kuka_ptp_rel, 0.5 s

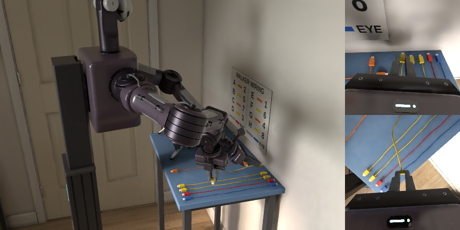R joints 101 84 -124 131 -57 -14 88, 352 -270 81, 18 17 -97, 68 -73 0, 12. L joints 71 -11 -115 59 -18 -48 -56, 606 -190 40, 80 -24 -55, -29 -96 0, 12. Torso joints 749. Base. Camera -182 -1215 789, 34 86 -38, 93 -37 -2

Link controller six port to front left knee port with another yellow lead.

R: PTP_REL {A1 0.00, A2 0.08, A3 0.00, A4 -0.06, A5 0.02, A6 0.06, A7 -0.12}
R: GRIP(0.0)
L: PTP_REL {A1 -3.36, A2 10.58, A3 27.50, A4 13.08, A5 -34.17, A6 -10.31, A7 9.29}
L: GRIP(0.0)
